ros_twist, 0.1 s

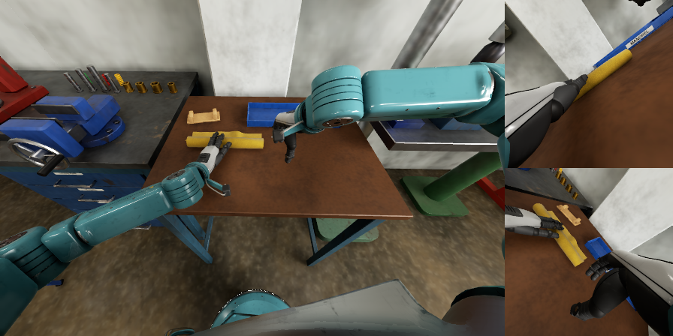R 487 -165 945, 0 0 -100, 100 4 0, 62, tips 15 8 124, 21 85 125, 4 85 125. L 567 17 826, 39 -21 -90, -89 19 -43, 31, tips 57 -104 74, 27 -144 96, 5 -154 101. Base. Camera 178 -16 1269, 62 -13 -78, -20 -98 0

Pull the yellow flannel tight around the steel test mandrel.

right_twist: {linear: {x: 0.000, y: 0.000, z: 0.000}, angular: {x: 0.00, y: 0.00, z: 0.00}}
right_gripper: {position: 0.062}
right_thumb: {thumb_x: 0.000, thumb_y: 0.000, thumb_z: 0.000}
right_index: {index_x: 0.000, index_y: 0.000, index_z: 0.000}
right_middle: {middle_x: 0.000, middle_y: 0.000, middle_z: 0.000}
left_twist: {linear: {x: 0.074, y: -0.016, z: 0.001}, angular: {x: 0.00, y: 0.00, z: 0.00}}
left_gripper: {position: 0.028}
left_thumb: {thumb_x: 0.000, thumb_y: 0.000, thumb_z: 0.000}
left_index: {index_x: 0.000, index_y: 0.007, index_z: 0.012}
left_middle: {middle_x: 0.000, middle_y: 0.000, middle_z: 0.000}
cmd_vel: {linear: {x: 0.000, y: 0.000}, angular: {z: 0.00}}
